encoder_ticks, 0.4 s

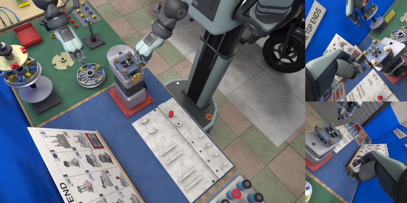R joints 117 11 36 52 0 -66 -82, 613 -76 295, 0 0 -100, 0 100 0, 11, tips 13 23 104, 12 57 107, 5 37 62, -8 33 55. L joints 146 15 58 127 57 0 15, 442 64 301, 0 0 -100, -100 2 0, 4, tips 15 -28 104, 15 -51 105, 6 -38 53, -8 -36 47. Torso joints 825. Base. Camera 723 452 880, -31 -37 -88, -80 59 4
3382,2177,2454,2638,2044,1293,1111,11,13,23,104,12,57,107,5,37,62,-8,33,55,3714,2222,2704,3489,2696,2052,2219,4,15,-28,104,15,-51,105,6,-38,53,-8,-36,47,825,0,0,2048

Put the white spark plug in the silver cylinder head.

3377,2175,2454,2627,2041,1285,1106,12,13,23,104,11,58,106,5,37,62,-8,34,55,3721,2133,2733,3397,2722,1984,2271,0,18,-49,96,17,-30,96,6,-38,53,-8,-36,47,825,0,0,2048
